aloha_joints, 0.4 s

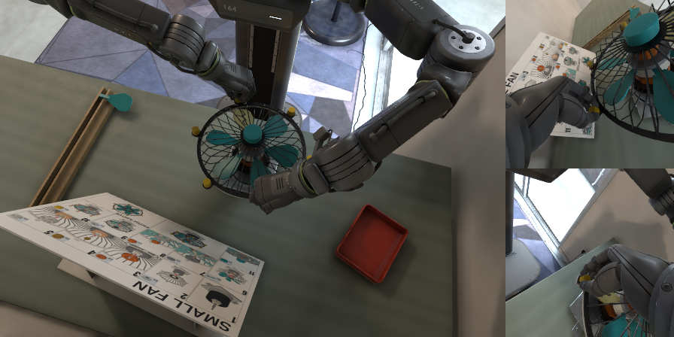R joints 105 33 -103 120 119 -47 -34, 350 19 149, 0 0 -100, -33 94 0, 7, tips 13 28 104, 21 46 106, 5 49 105, -8 35 48, -18 34 44. L joints 98 44 -99 84 118 -56 -39, 577 145 147, 0 0 -100, -33 94 0, 6, tips 13 -28 104, 20 -46 106, 5 -49 105, -8 -35 48, -18 -35 43. Torso joints 646. Base. Camera 793 144 732, -42 -7 -90, -25 97 4
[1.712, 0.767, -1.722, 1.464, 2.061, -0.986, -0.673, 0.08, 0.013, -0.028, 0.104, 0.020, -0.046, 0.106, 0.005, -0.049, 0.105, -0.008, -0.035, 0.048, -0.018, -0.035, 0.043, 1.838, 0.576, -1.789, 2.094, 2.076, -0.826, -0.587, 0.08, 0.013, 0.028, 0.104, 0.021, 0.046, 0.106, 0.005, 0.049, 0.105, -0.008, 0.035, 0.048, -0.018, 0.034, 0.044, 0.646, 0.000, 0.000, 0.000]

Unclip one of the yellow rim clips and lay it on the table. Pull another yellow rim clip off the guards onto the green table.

[1.726, 0.767, -1.714, 1.461, 2.065, -1.004, -0.667, 0.00, 0.016, -0.053, 0.093, 0.017, -0.033, 0.100, 0.005, -0.038, 0.100, -0.008, -0.036, 0.047, -0.018, -0.034, 0.043, 1.849, 0.577, -1.772, 2.090, 2.093, -0.843, -0.584, 0.00, 0.016, 0.053, 0.093, 0.017, 0.033, 0.099, 0.004, 0.037, 0.099, -0.008, 0.036, 0.047, -0.018, 0.035, 0.043, 0.646, 0.000, 0.000, 0.000]
